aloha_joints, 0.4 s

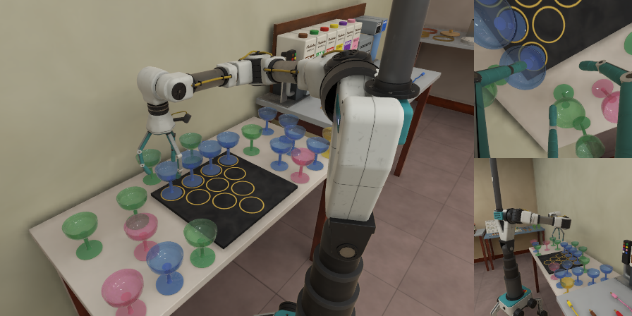R joints 73 50 -75 115 79 -96 -27, 546 -209 168, 0 0 -100, 0 100 0, 99, tips 0 -56 200, 48 28 200, -48 28 200. Torso joints 345. Base. Camera 137 582 771, 18 -82 -55, -98 -22 0
[1.281, 0.866, -1.306, 2.005, 1.371, -1.668, -0.474, 0.56, 0.000, -0.056, 0.200, 0.048, 0.028, 0.200, -0.048, 0.028, 0.200, 0.345, 0.000, 0.000, 0.000]

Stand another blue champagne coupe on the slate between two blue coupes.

[1.286, 0.687, -1.345, 2.105, 1.355, -1.711, -0.200, 0.57, 0.000, -0.055, 0.200, 0.049, 0.028, 0.200, -0.049, 0.028, 0.200, 0.345, 0.000, 0.000, 0.000]
